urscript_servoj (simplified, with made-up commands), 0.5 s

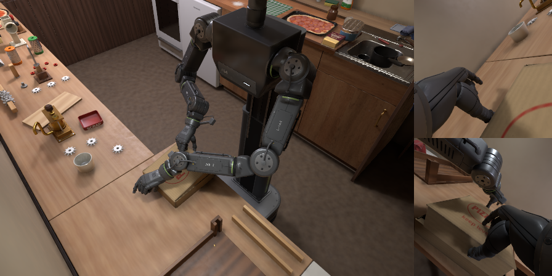R joints 2 31 -55 128 -15 -65 63, 357 -25 77, 16 25 -95, 97 13 20, 39, tips 14 2 104, 13 71 105, 5 37 63, -8 34 55, -18 33 50. L joints 40 19 -71 81 -2 -40 58, 581 -15 48, 32 -13 -94, -86 38 -35, 46, tips 11 0 105, 12 -81 106, 6 -37 62, -8 -34 55, -18 -33 50. Torso joints 851. Base. Camera 803 592 970, -46 -51 -73, -74 67 -1
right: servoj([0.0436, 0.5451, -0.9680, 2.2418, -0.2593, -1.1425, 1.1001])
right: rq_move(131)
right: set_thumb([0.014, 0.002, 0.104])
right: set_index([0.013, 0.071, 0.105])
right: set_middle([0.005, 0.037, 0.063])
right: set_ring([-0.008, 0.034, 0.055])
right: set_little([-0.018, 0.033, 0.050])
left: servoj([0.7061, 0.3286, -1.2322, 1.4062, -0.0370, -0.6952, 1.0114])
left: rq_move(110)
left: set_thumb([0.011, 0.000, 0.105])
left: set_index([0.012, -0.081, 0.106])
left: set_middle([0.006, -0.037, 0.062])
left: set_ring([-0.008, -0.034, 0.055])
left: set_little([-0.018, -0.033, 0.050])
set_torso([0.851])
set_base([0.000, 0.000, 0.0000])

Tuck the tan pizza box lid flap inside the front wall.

right: servoj([0.0503, 0.5464, -0.9640, 2.2304, -0.2048, -1.1594, 1.0900])
right: rq_move(176)
right: set_thumb([0.007, 0.015, 0.106])
right: set_index([0.013, 0.081, 0.105])
right: set_middle([0.005, 0.037, 0.062])
right: set_little([-0.017, 0.033, 0.049])
left: servoj([0.6990, 0.3281, -1.2297, 1.4200, -0.0457, -0.7117, 1.0186])
left: rq_move(65)
left: set_thumb([0.019, 0.014, 0.101])
left: set_middle([0.005, -0.037, 0.062])
left: set_little([-0.017, -0.033, 0.049])
